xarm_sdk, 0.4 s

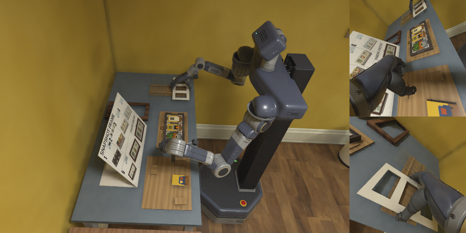R 414 -374 830, 1 6 -100, 100 0 1, 96, tips 15 -17 120, 21 111 122, 4 110 123, -12 110 120, -28 103 103. L 474 242 903, 0 0 -100, -36 93 -1, 39, tips 15 -10 125, 15 -84 126, 6 -44 74, -10 -41 66, -22 -39 59. Base. Camera 480 993 1951, -2 -70 -72, -100 -2 4
right.set_servo_cartesian([414.0, -374.2, 830.2, 179.7, -3.4, 90.0])
right.set_gripper_position(850)
right.move_thumb(15.3, -17.2, 119.6)
right.move_index(21.3, 110.8, 121.7)
right.move_middle(3.9, 110.1, 123.2)
right.move_ring(-12.2, 109.8, 120.4)
right.move_little(-27.8, 103.0, 102.7)
left.set_servo_cartesian([473.7, 241.6, 903.3, -179.7, 0.1, -159.0])
left.set_gripper_position(346)
left.move_thumb(14.7, -9.8, 124.5)
left.move_index(15.1, -84.2, 125.6)
left.move_middle(6.2, -43.6, 74.1)
left.move_ring(-9.7, -40.5, 65.8)
left.move_little(-21.5, -39.2, 59.5)
base.move(0.0, 0.0, 0.0)

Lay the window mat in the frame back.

right.set_servo_cartesian([421.4, -308.5, 850.5, 179.7, -3.3, 90.0])
right.move_thumb(13.9, -13.1, 120.6)
right.move_index(21.2, 103.6, 124.3)
right.move_middle(3.9, 108.1, 123.2)
right.move_ring(-12.1, 105.8, 121.4)
right.move_little(-27.8, 102.8, 102.8)
left.set_servo_cartesian([473.7, 241.9, 903.2, -179.7, 0.1, -158.9])
left.move_thumb(14.6, -10.5, 124.5)
left.move_index(15.1, -84.4, 125.6)
left.move_middle(6.2, -43.6, 73.9)
left.move_ring(-9.7, -40.5, 65.9)
left.move_little(-20.9, -39.3, 59.1)
